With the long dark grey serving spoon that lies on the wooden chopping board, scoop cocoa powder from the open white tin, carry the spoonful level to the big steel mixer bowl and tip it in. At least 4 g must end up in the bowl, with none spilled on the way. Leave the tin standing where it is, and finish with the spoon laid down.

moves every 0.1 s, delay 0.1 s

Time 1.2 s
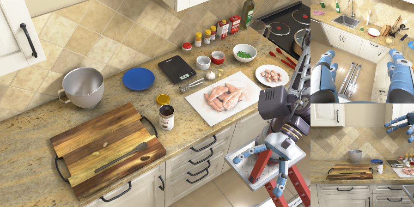C549 R574714360438553443425479562126t518426647i518574647m482574647r482426647e653672481

hold
B500505500
B500517500
B500532500
B500545500
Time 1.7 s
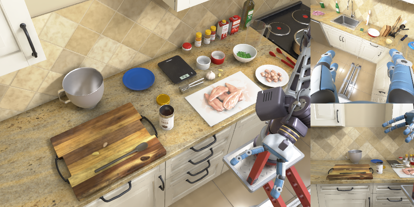C549 R570714357438553443425478562126t518426647i518574647m482574647r482426647e651672479

B501553500
B501555500
B500550500
B500539500
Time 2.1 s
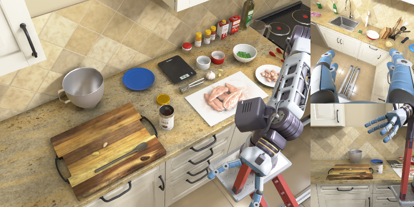C549 R551714345438553443425479562126t518426647i518574647m482574647r482426647e632672468

B500525500
hold
hold
hold
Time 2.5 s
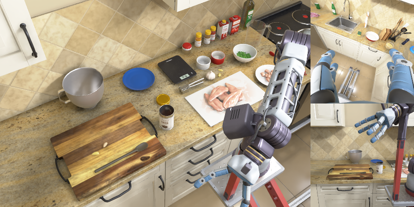C549 R543714341438553443425479562126t518426647i518574647m482574647r482426647e622672462

hold
hold
hold
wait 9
R488495497501501499500t500502500i500498500m500498500r500502500
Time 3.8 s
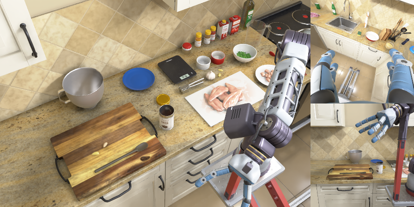C549 R543714341438553443425479562126t518426647i518574647m482574647r482426647e622672462

R474490494502502498500t500505500i500495500m500495500r500505500
R462488492504503498500t500508500i500492500m500492500r500508500
R454487494505504497500t500510500i500490500m500490500r500510500
R449491497505504496500t500510500i500490500m500490500r500510500
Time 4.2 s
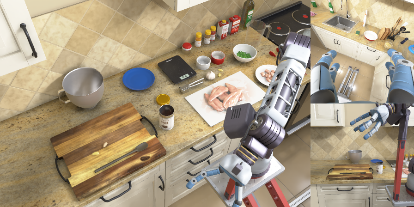C549 R534710339438557446426478563120t518432647i518568647m482568647r482432647e621670454

R448495502505505496500t500508500i500490500m500490500r500510500
R449501508506505496500t500506500i500490500m500490500r500510500
R451507514506505496500t500505500i500489500m500489500r500511500
R455513520505505496500t500506500i500489500m500489500r500511500
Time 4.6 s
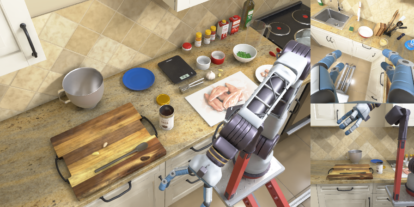C549 R512708340439565455428478566096t518443647i518555647m482555647r482445647e614667438

R459517524505505496500t500507500i500489496m500489496r500511496
R463522528505505496500t500508500i500489491m500489491r500511491
R467525529505505496500t500508498i500490487m500490487r500510487
R471528531504505495500t500508495i500491488m500491488r500509488
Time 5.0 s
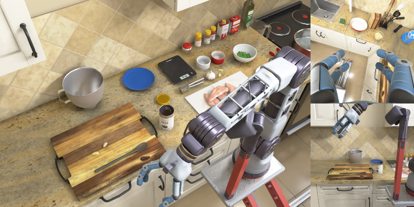C549 R493716350441573465431478569072t518452647i518540643m482540643r482460643e606667430

R474529533504505495500t500508491i500491492m500491492r500509492
R476531535504504496500t500509488i500490496m500490496r500510496
R479532535504504497500t500509489i500491499m500491499r500509499
R481533536503504496500t500510493i500495500m500495500r500505500
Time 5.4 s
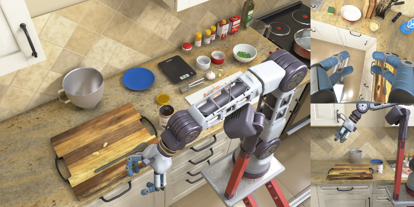C549 R481731367445579474435479573045t518465635i518526631m482526631r482474631e598667426

R483533535503504496500t500508497i500497500m500497500r500504500
R484534536503504496500t500506499i500498500m500498500r500502500
R485533536503504496500t500505500
R484535536503503495500t500504499i500499499m500499499r500501499
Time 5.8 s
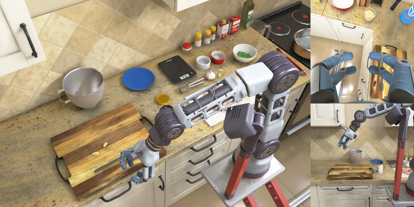C549 R473745382449583480438480575031t518475630i518522631m482522631r482478631e591668426

R484535534503503495500t500506499i500495498m500495498r500505498
R484535534503504495500t500501500i500500501m500500501r500500501
R484535534503504495500t500500501i500501501m500501501r500499501
R483537534503503494500
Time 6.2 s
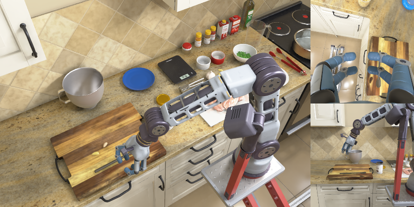C549 R468759396454587485439481577023t518480630i518519630m482519630r482481630e583670425

R483537533503503494500
R483537532503503493500
R484537531503503492500
R484539530503503492500
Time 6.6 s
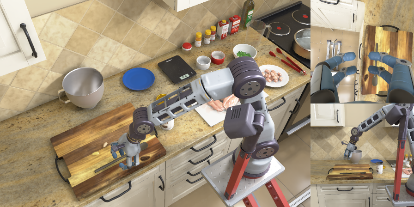C549 R460775410462592490441484579026t518479631i518521631m482521631r482479631e568675427

R483539529503503492500
R482540529503503491500
R482541527503503490500
R482542525502504489500
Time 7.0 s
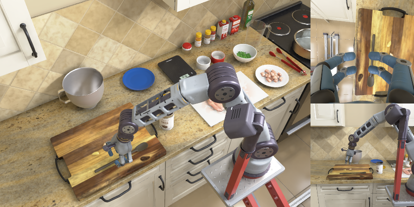C549 R453792423474596495443489581026t518479631i518521631m482521631r482479631e551683429

R483542524502504488500
R484538520502503488500
R487532515501502490500
R490524510501502493500
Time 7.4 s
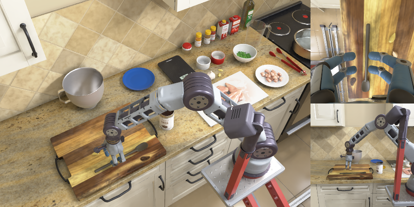C549 R446812434494600499446497584026t518479631i518521631m482521631r482479631e529701434

R493516506501502495500
R497508503
hold
hold
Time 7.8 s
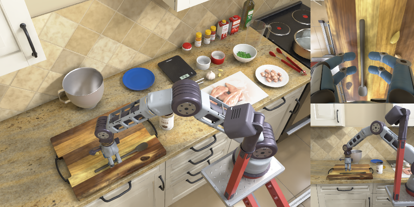C549 R444818437500600500448500585026t518479631i518521631m482521631r482479631e525706434

hold
R498511499500501500500
R497522498
R498522499500501500500
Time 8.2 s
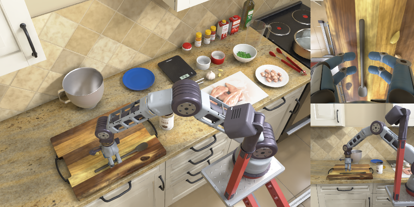C549 R444819437500600500448500585026t518479631i518521631m482521631r482479631e524707434

R500514500
R500508500
R500503500
hold
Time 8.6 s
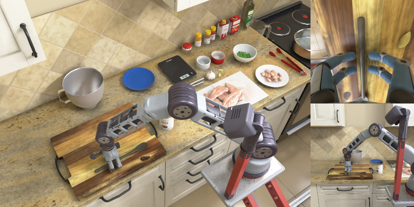C549 R443826436500600500449500586026t518479631i518521631m482521631r482479631e522711434

hold
R500501500
R500503500
R500505500
R500506500
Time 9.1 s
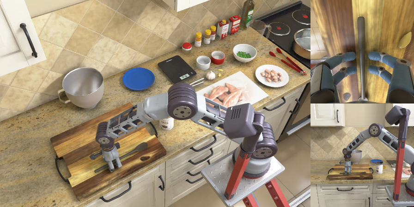C549 R443827436500600500449500586026t518479631i518521631m482521631r482479631e521711434

R500506500
R500506500
R500500500
hold
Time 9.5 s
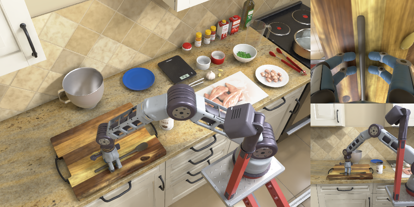C549 R443829436500600500449500586026t518479631i518521631m482521630r482479630e521712434

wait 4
R501501500
hold
Rr500499500
R500501500
hold
Rr500499501
Rt500502500i500498500m500498500r500501501
Rt500505500i500495500m500495500r500504500
Rr500505500
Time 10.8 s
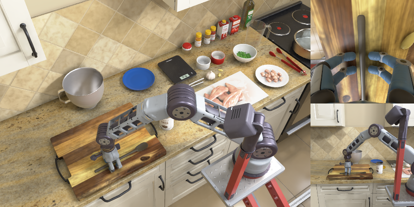C549 R443829436500600500449500586024t518480631i518520631m482521630r482479630e521712434

Rt500504500i500495500m500495500r500505500
Ri500495500m500495500r500504500
R500501500t500502500i500495500m500495500r500504500
Rt500503500i500495500m500495500r500504500
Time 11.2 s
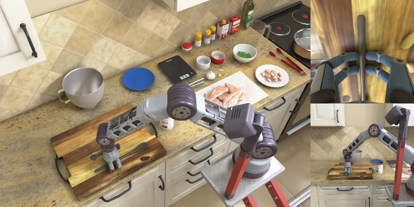C549 R443829436500600500449500586013t518485630i518513631m482514630r482485630e521712434

Rt500503500i500495500m500495500r500504500
Rt500504500i500499500m500500501r500499500
Rt500506496i500489493m500489494r500511494
Rt500513490i500478484m500479485r500522485
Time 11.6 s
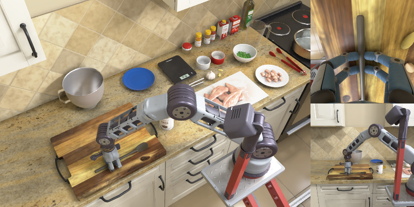C549 R443829436500600500449500586008t518487631i518512631m482512631r482486630e521712434

Rt500518485i500471475m500472476r500529477
Rt500518487i500472478m500473478r500528479
Rt500517488i500473479m500473479r500527480
Ri500473480m500474480r500526481
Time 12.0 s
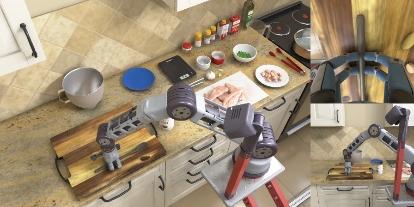C549 R443829436500600500449500586005t518489629i518510628m482510628r482489628e521712434

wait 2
R500491500
R501480501
R502469502499500500500
R503461504498500499500
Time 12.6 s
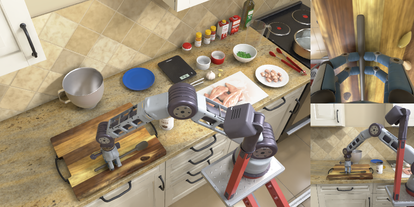C549 R443825436500600500449500586005t518489629i518510629m482510628r482489628e522710434

R505454507497500499500
R508452511496499500500
R516459521495499500500
R524469531495499499500
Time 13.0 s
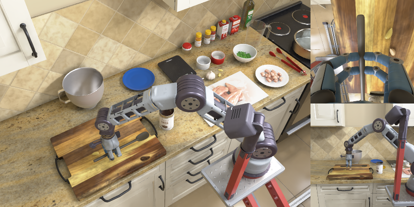C549 R446806439500600495448504586005t518489629i518510629m482510628r482489628e530701437

R529480539496500499500
R530488541496500499500
R531494543496499499500
R531497542496499499500
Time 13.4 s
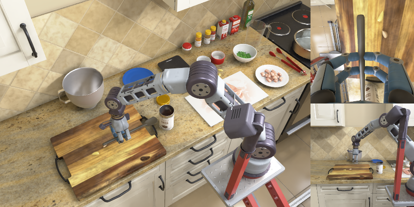C549 R457796455500599489448510585005t518489629i518510629m482510628r482489628e540692445

R528498537
R523500531498500499500
R517500523
R511501516499499499500
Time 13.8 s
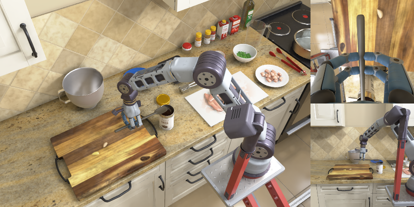C549 R469795471501599484447514584005t518489629i518510629m482510628r482489628e547688453

R505500507
hold
R500500500
hold
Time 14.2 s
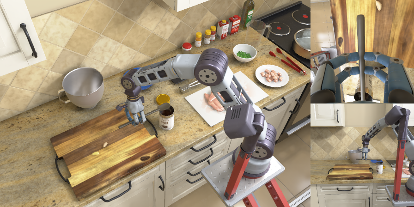C549 R472796475502598482447516583005t518489629i518510629m482510628r482489628e548688455

R500499500
R500492500498500504500
R500484500495500508500
R501476500492500511500
R501472500491500514500
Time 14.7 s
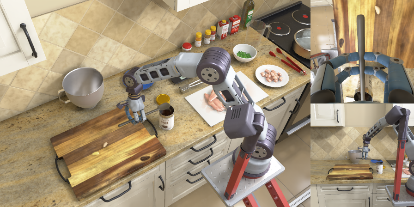C549 R472792475496598479446515583005t518489629i518510629m482510628r482489628e552686455

R503470502490500515500
R505472502490500515500
R507473503490500515500
R509473504490499515500
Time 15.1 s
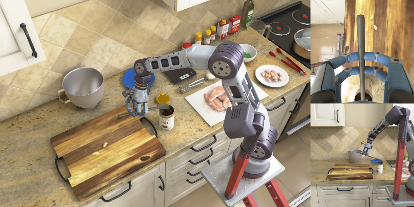C549 R473780475475590465443515581005t518489629i518510629m482510628r482489628e562680456

R511475507490499515500
R512476507490500515500
R514478508489500515500
R515480509490499515500
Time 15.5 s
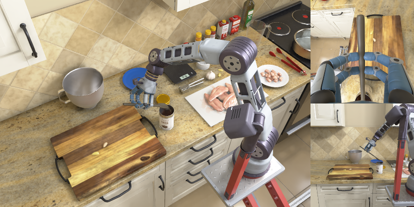C549 R477768477456576453439513578005t518489629i518510629m482510628r482489628e572676457

R517483510490499515500
R518484510490499515500
R519487512490500515500
R520490513490500516500
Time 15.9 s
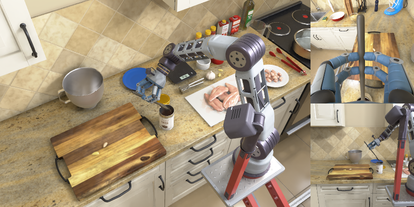C549 R483759480441556442436510576005t518489629i518510629m482510628r482489628e578675460

R522496514490499516500
R523501514490499515500
R524507515490500515500
R524514515491500515500
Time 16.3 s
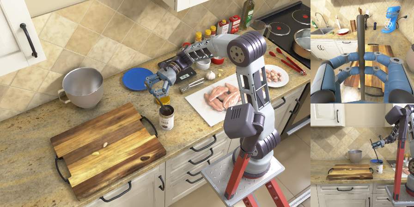C549 R492756486430532435434506575005t518489629i518510629m482510628r482489628e580677468

R521528513492500513500
R517538510493499511500
R511540507495499508500
R506534504497500505500
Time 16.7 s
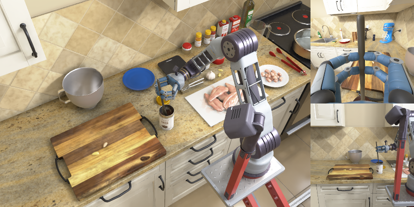C549 R501766492426509433433502574005t518489629i518510629m482510628r482489628e577686484

R503526501498500502500
R502518500
R501509500
hold
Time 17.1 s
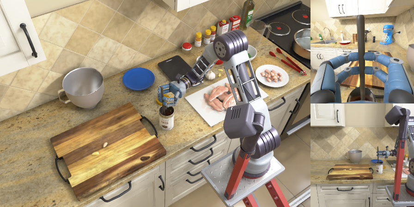C549 R503778493426503433433501574005t518489629i518510629m482510628r482489628e573694494

R500500500500500500500
hold
hold
R499502499
R498504498500500501500
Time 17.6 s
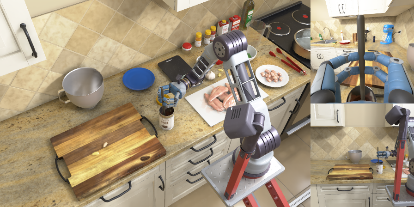C549 R503779493426503433433501574005t518489629i518510629m482510628r482489628e573695494

R498505497
R499505497499500501500
R500505498
R500506500
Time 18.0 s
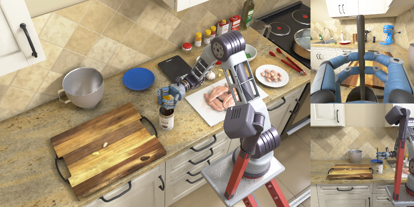C549 R503781492426501433433501574005t518489629i518510629m482510628r482489628e571696495

R500506500
R500506501
R500505500
R500500500
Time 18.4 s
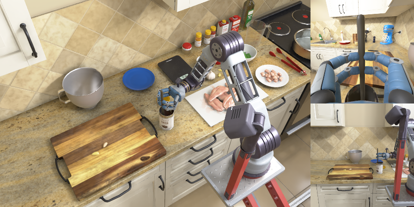C549 R503783492426501433433500574005t518489629i518510629m482510628r482489628e571698497

hold
hold
R500500500t500517487i500473481
hold
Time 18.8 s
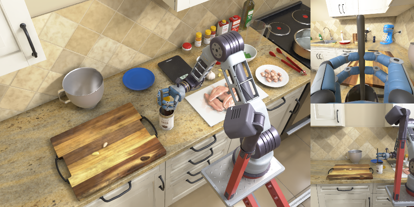C549 R503783492426501433433501574005t518489629i518510629m482510628r482489628e571698496

hold
hold
hold
hold
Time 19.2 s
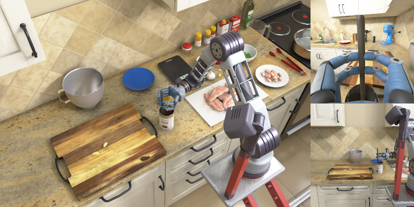C549 R503782492426501433433501574005t518489629i518510629m482510628r482489628e571698496

hold
hold
hold
hold
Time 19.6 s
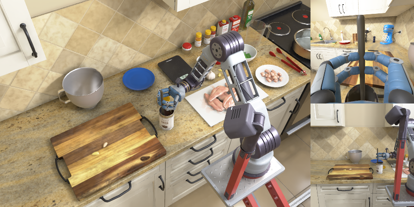C549 R503782492426501433433501574005t518489629i518510629m482510628r482489628e571698496

hold
hold
hold
hold
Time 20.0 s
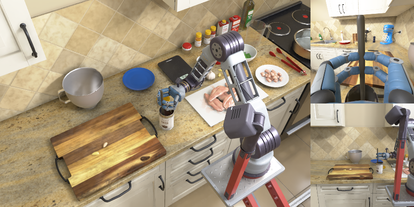C549 R503782492426501433433501574005t518489629i518510629m482510628r482489628e571698496

hold
hold
hold
hold
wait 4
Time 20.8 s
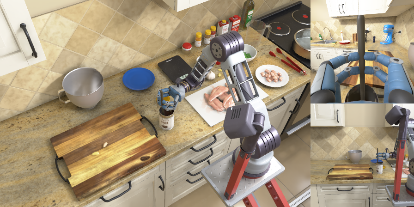C549 R503782492426501433433501574005t518489629i518510629m482510628r482489628e571698496

hold
hold
hold
hold
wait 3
